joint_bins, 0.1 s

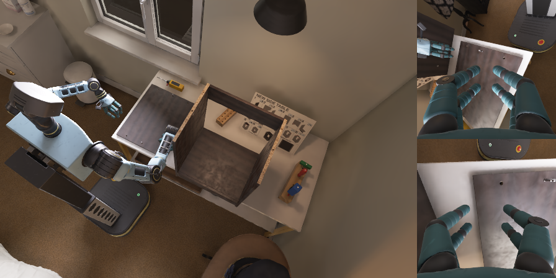R joints 17 24 -30 71 39 -76 -78, 447 -225 829, -3 15 -99, -7 99 16, 55, tips 19 -35 131, 19 36 131, -19 36 130, -19 -36 131. L joints 16 40 -39 95 79 -70 -47, 396 116 942, -10 -62 -78, -36 75 -55, 20, tips 19 18 131, 19 -18 131, -19 -18 131, -19 18 131. Torso joints 886. Base. Camera -48 -692 2448, 38 15 -91, 54 -84 8

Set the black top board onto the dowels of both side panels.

130 125 127 118 128 134 124 126 128 128 128 128 128 128 128 128 128 128 128 128 130 123 121 120 113 134 125 46 128 128 128 128 128 128 128 128 128 128 128 128 128 128 128 128
